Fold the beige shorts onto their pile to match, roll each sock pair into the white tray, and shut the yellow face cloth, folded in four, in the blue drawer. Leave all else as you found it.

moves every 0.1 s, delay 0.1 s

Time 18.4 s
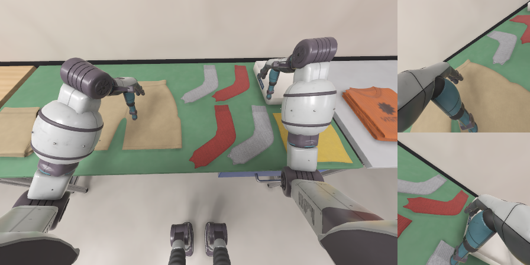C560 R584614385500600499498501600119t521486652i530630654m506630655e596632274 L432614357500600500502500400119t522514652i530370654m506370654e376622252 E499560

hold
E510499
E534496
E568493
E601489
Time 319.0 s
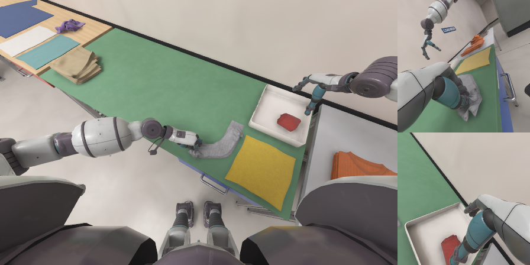C563 R622621356500600500500500600119t521486652i530628654m506630655e673528234 L497667315534594499406534502000t522454654i530436655m507440654e355593276 E500563

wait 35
L498499500
L497498500t502472488i499517493m499505496
L496498500t500490496i500500499m499494499
L497498500t499494499i500499500m499496500
L497498500t500499500i501495500m500494501
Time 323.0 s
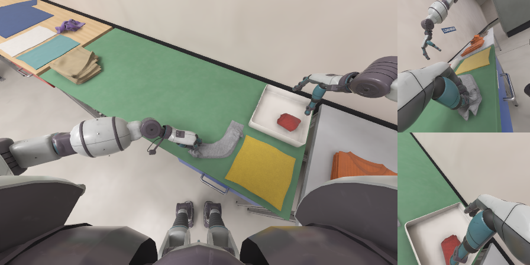C563 R622621356500600500500500600119t521486652i530628654m506630655e673528234 L496666315534594499406534502000t522453654i529434656m506438654e354592276 E500563

L497498500t500499499i500500498
L497498500t500503499i500497497m500493500
L496498500t500500499i500501498m500498500
L496498500t500503500i500497499m500498500
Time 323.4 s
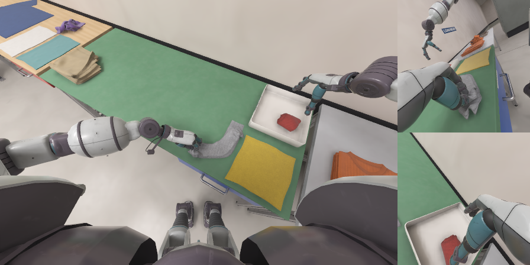C563 R622621356500600500500500600119t521486652i530628654m506630655e673528234 L494665315534594499406534502002t521453653i530431654m506431655e353591275 E500563

L496498500t500504500i500497501m500498500
L497498500t500507500i500494501m500494500
L497498501t500503500i500498501m500498500
L497498501t500504500i500496500m500496500
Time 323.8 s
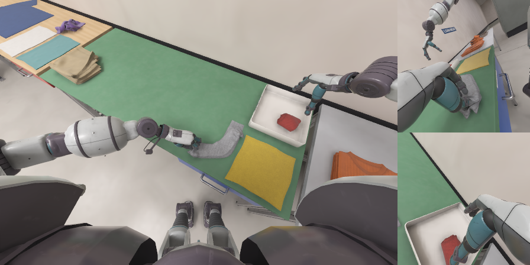C563 R622621356500600500500500600119t521486652i530628654m506630655e673528234 L493664315534594499406534502010t521457653i530427654m506427655e352590274 E500563

L497498500t500506500i500494500m500494500
L498499500t500509500i500491500m500491500
Lt500511500i500490500m500490500
L498499500500500498500i500492500m500492500
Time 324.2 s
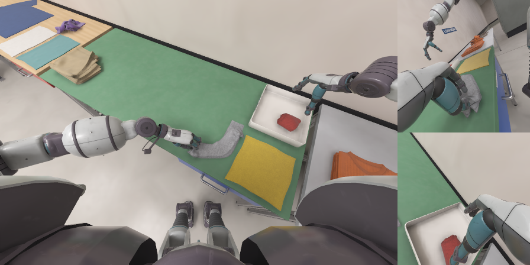C563 R622621356500600500500500600119t521486652i530628654m506630655e673528234 L492664315534594499406534502024t521464653i530420654m506420655e351589273 E500563

L495498500500500495500
L493498500500500493500
L492498500500500492500
L493498499500500492500
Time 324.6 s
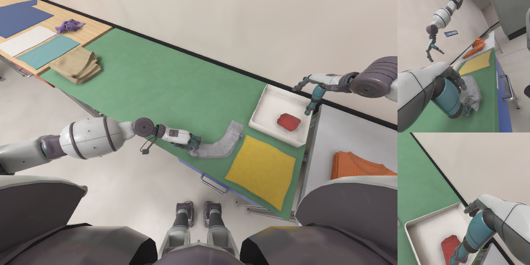C563 R622621356500600500500500600119t521486652i530628654m506630655e673528234 L490663315540592499408540502040t521472653i530412654m506412655e350590270 E500563

L493498500500500492500
L493498501500500492500e497505485
L494498501500499493500
hold
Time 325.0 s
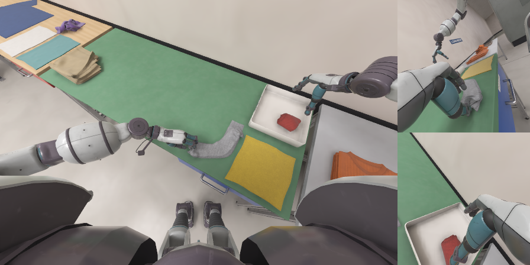C563 R622621356500600500500500600119t521486652i530628654m506630655e673528234 L488662315550587499413550502040t521472653i530412654m506412655e348592263 E500563

L499500500500500499500
hold
hold
L501501500500500499500t500502500i500498500m500498500
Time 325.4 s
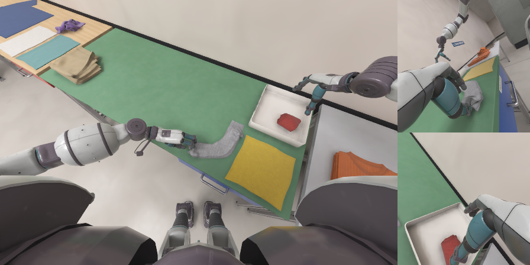C563 R622621356500600500500500600119t521486652i530628654m506630655e673528234 L487661315553585499415553501040t521472653i530412654m506412655e348593261 E500563

L502502499500500498500
L502504499500500497500
L503505499500500496500
L503506500500501496500
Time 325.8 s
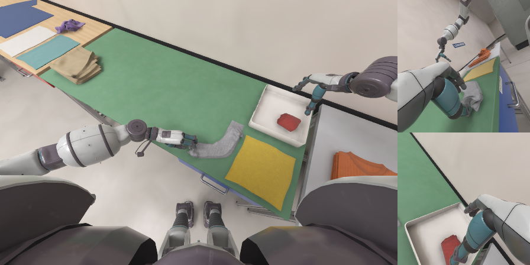C563 R622621356500600500500500600119t521486652i530628654m506630655e673528234 L488662315556583499417556501043t521474653i530410654m506410655e349594260 E500563

L503507500500501496500
L503508501500500496500
L504509499500500497500
L503509500500500498500
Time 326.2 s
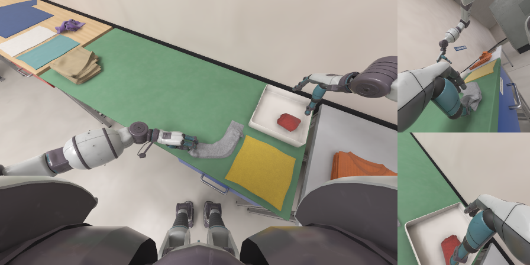C563 R622621356500600500500500600119t521486652i530628654m506630655e673528234 L489665315560580499420560502044t521474653i530410654m506410655e351599257 E500563

L503508500
L505505500
L509502500
L511500499e504503506
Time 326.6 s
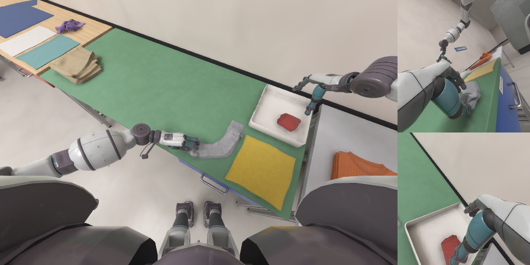C563 R622621356500600500500500600119t521486652i530628654m506630655e673528234 L491667315561579498421561502043t521473653i530410654m506410655e353603257 E500563

L511500499t501502501e504503507
L511500500e504503506
L510500500e505504505
L506501500e503503502
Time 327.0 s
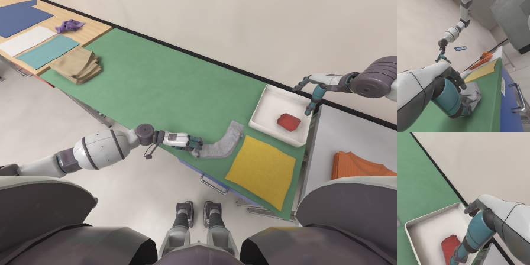C563 R622621356500600500500500600119t521486652i530628654m506630655e673528234 L496667315561579498421561502043t522473653i530410654m506410655e355604259 E500563

L503501500t500502500e502502500
Le501501500
hold
Lt499503500
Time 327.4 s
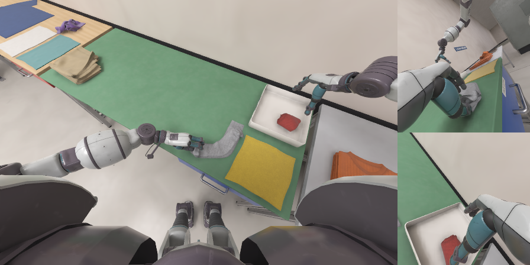C563 R622621356500600500500500600119t521486652i530628654m506630655e673528234 L497667315561579498421561502044t522474653i530410654m506410655e356605260 E500563

L502501500500500501500
L504501500500500502500m500499500
L506501500500500503500t499504500i500499500
L508501500500500504500
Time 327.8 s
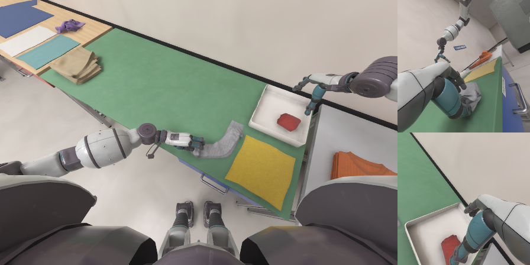C563 R622621356500600500500500600119t521486652i530628654m506630655e673528234 L498668315559580498420559502044t522474653i530410654m506409655e356604262 E500563

L508501500500500504500
L508501500501500504500t500505500i500499500
L507501500500500504500
L507501500500500504500m500499500
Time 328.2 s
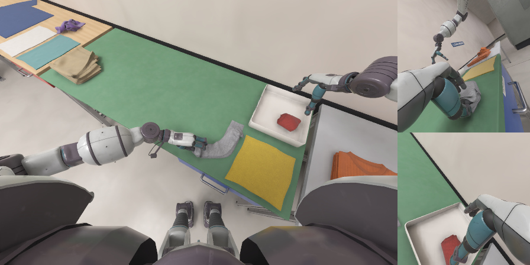C563 R622621356500600500500500600119t521486652i530628654m506630655e673528234 L500668315554584499416554502047t521476653i530409654m506409655e356602267 E500563

L508501499500500504500t500504501
L508501499500500504500e503492517
L506501500500500503500
Lt500502501
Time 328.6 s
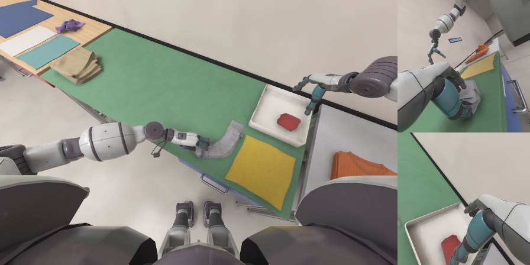C563 R622621356500600500500500600119t521486652i530628654m506630655e673529234 L503668315549587499413549502050t521478653i530408654m506408655e357599273 E500563

hold
L500502499
Lt499501500
L502503500500500502500
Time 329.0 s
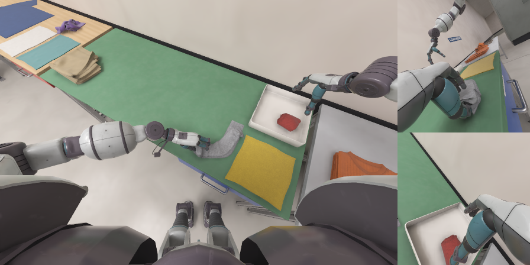C563 R622621356500600500500500600119t521486652i530628654m506630655e673529234 L503668315548588499412548502049t521477654i530408654m506408655e357598275 E500563

L504503500500500506500t500499500m500501500
L505504500501501509500t500499500
L504504500500501510500t501493499i500504500m500503499
L503504500500500510500t501484497i500510498m500506498
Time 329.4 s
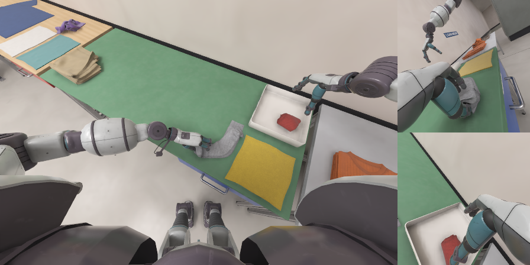C563 R622621356500600500500500600119t521486652i530628654m506630655e673529234 L504669315539592499408539503046t521475653i530408654m506409655e358594282 E500563

L502504499500500510500t502476494i499516496m500509497
L502503499501500510500t502477494i499516496m500509498
L501502500501500510500t502478493i500515496m500510498
L500501500500500507500t501485495i500511498m500509499
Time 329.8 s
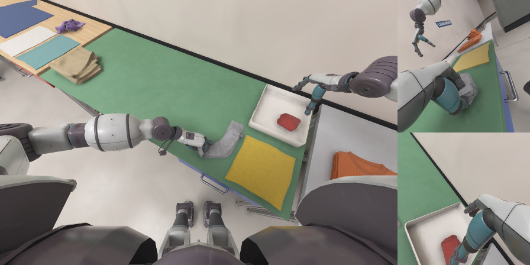C563 R622621356500600500500500600119t521486652i530628654m506630655e673528234 L504671315525597500403525502008t523450648i529426651m506419652e361591288 E500563

L499501501t501486495i500511497m500507499
L498501500500500501500t501486495i500512497m500506499
L498501500t502485494i500513496m500506499
Lt502483494i500515496m500507499
